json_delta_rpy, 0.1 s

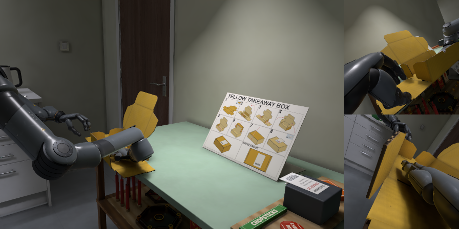R 513 -118 758, -10 38 -92, 18 92 36, 28, tips 58 103 74, 33 143 96, 6 153 101, -22 145 96. L 465 201 858, 32 -59 -74, -68 40 -62, 28, tips 17 -24 124, 25 -68 124, 6 -69 124, -15 -70 120. Base. Camera 55 -1101 1261, 58 78 -23, 80 -60 2

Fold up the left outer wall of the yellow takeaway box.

{"right": {"grip": 0.27}, "left": {"position": {"x": -20.1, "y": 0.1, "z": -18.7}, "rotation": {"roll": -0.4, "pitch": -6.7, "yaw": 0.6}}}
